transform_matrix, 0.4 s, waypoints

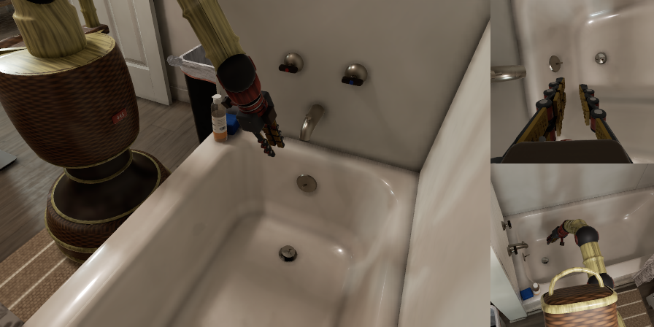R 700 70 580, 18 37 -91, -5 -92 -38, 23. Camera 961 -599 1138, -35 67 -66, 89 45 -2
matrix: 0.981 -0.053 0.184 0.700 -0.119 -0.922 0.369 0.070 0.150 -0.384 -0.911 0.580; gripper: 0.023

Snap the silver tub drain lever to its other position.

matrix: 0.961 -0.053 0.270 0.719 -0.184 -0.852 0.490 0.130 0.204 -0.521 -0.829 0.494; gripper: 0.001
